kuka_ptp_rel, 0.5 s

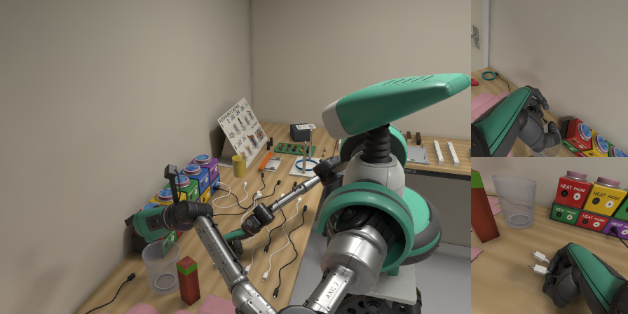R joints 38 41 -70 107 17 -48 85, 455 -24 -4, 2 44 -90, 100 -3 1, 0, tips 17 37 106, 19 53 108, 7 44 67, -10 40 60, -21 40 55. L joints 54 78 -41 121 58 -49 116, 546 241 357, 50 -73 -46, -76 -63 17, 15, tips 18 -26 107, 17 -68 107, 6 -43 74, -10 -40 67, -21 -39 60. Torso joints 345. Base. Camera 30 893 895, 34 -84 -43, -93 -36 -4

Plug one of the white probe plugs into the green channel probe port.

R: PTP_REL {A1 -0.01, A2 0.06, A3 2.71, A4 4.71, A5 -0.14, A6 -7.53, A7 3.80}
R: GRIP(0.1)
R: SET_thumb({thumb_x 0.1, thumb_y 1.0, thumb_z 0.4})
R: SET_index({index_x -0.6, index_y 0.4, index_z 0.2})
R: SET_middle({middle_x 0.1, middle_y 1.1, middle_z -3.7})
R: SET_ring({ring_x 0.1, ring_y 0.9, ring_z -1.5})
R: SET_little({little_x -0.4, little_y 1.5, little_z -2.7})
L: PTP_REL {A1 -0.03, A2 0.12, A3 0.02, A4 0.08, A5 0.03, A6 0.06, A7 0.04}
L: GRIP(15.0)
